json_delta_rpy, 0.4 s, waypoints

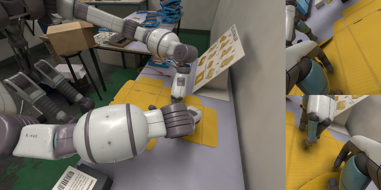R 912 -66 23, 5 9 -99, 49 87 10, 18, tips 24 31 134, 25 84 135, 9 54 93. L 835 65 18, -1 8 -100, -18 98 8, 31, tips 23 -22 152, 23 -89 147, 9 -56 78. Base. Camera 865 -413 533, -29 66 -70, 93 36 -5

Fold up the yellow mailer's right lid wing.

{"right": {"position": {"x": -35.8, "y": -41.5, "z": 53.6}, "rotation": {"roll": 0.3, "pitch": -0.2, "yaw": 5.3}, "grip": 0.14, "thumb": {"thumb_x": -0.5, "thumb_y": 1.3, "thumb_z": -0.7}, "index": {"index_x": -0.2, "index_y": -0.1, "index_z": 0.5}, "middle": {"middle_x": 0.0, "middle_y": -0.5, "middle_z": -0.1}}, "left": {"position": {"x": -1.1, "y": 1.4, "z": -22.0}, "rotation": {"roll": -1.0, "pitch": 0.0, "yaw": -0.1}, "thumb": {"thumb_x": -0.5, "thumb_y": -1.7, "thumb_z": 0.4}, "index": {"index_x": -0.4, "index_y": -2.9, "index_z": 1.2}, "middle": {"middle_x": 0.0, "middle_y": 0.8, "middle_z": 0.7}}}
